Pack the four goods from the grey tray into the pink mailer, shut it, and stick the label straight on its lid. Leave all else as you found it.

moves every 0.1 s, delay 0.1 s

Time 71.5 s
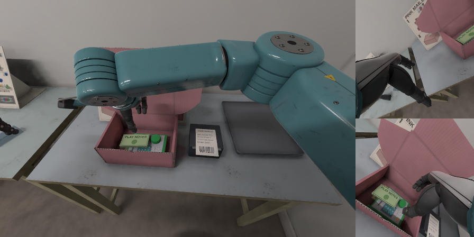C546 R468576319500600500507500600063t515508624i521586626m504586626e539528302 L387573291500600500510500401096t515512623i521394624m504394625e371572216 E494546

hold
B496505497
B489515493
B481526487
B474536483
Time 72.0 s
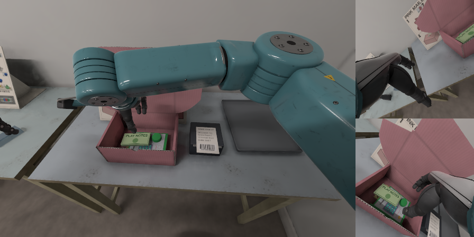C546 R468576319500600500507500600063t515508624i521586626m504586626e539528302 L387573291500600500510500401096t515512623i521394624m504394625e371572216 E494546

B469543479
B465548477
B463550476
B464550476
B466548476
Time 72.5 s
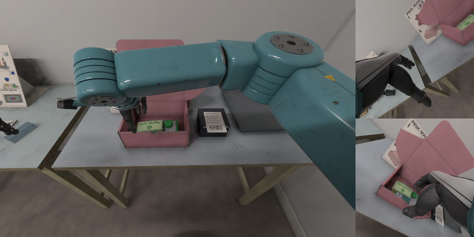C546 R468576320500600500507500600063t515508624i521586626m504586626e539528302 L387573291500600500510500401096t515512623i521394624m504394625e371572216 E494546

B469544478
B474536482
B480527487
B487517492
hold
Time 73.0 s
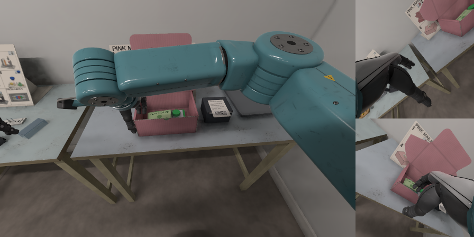C546 R468576320500600500507500600063t515508624i521586626m504586626e540528302 L387573291500600500510500401096t515512623i521394624m504394625e371572216 E494546

hold
hold
hold
hold
R500500500
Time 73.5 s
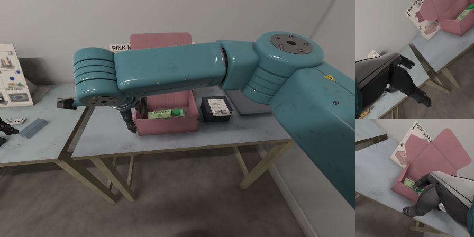C546 R468576320500600500507500600063t515508624i521586626m504586626e540528302 L387573291500600500510500401096t515512623i521394624m504394625e371572216 E494546

hold
hold
hold
R511499503500500503500t500506500i500495500m500494500 L503498510501499497500t500495501i500505501m500506500
R523497507501501505500t500512500i500490500m500489500 L507496521502498493500t500489501i500511501m500511500
R538495511501502509500t500512500i500489500m500488500 L512494534503496489500t500489501i500512501m500512500
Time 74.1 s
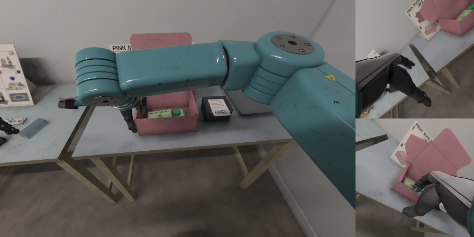C546 R473576321497600501507500600053t515513624i521581626m504581626e546528303 L389572295505600501511501401091t515507624i521401626m504400625e370570218 E494546

R548494514501502511500t500511500i500488500m500488500 L515493544504496485500t500487500i500512500m500512500
R553493516502502513500t500508500i500494500m500494500e571505500 L517492549505495483500t500488500i500511500m500512500e496484527
R554493515502502513500t500502500i500495500m500495500 L517492550505495483500t500488500i500511500m500512500e503497535
R554493515501502512500t500502500 L517492550505495483500t500488500i500511500m500512500e511509541
R553494516501501512500i500496499m500497499 L517492550506495483500t500489500i500511500m500512500e516515543
